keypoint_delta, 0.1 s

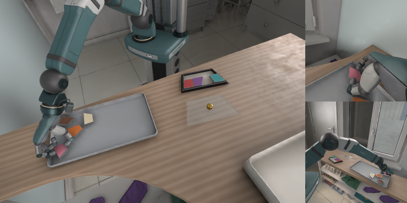R -356 516 218, 24 93 -28, -76 0 -65, 18, tips 17 23 107, 17 68 108, 6 44 71. Base. Camera 530, -7 78 62, 100 9 0

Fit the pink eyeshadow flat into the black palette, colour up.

R528481516497499499505499503t500503499i500497499m500500498 B500500500
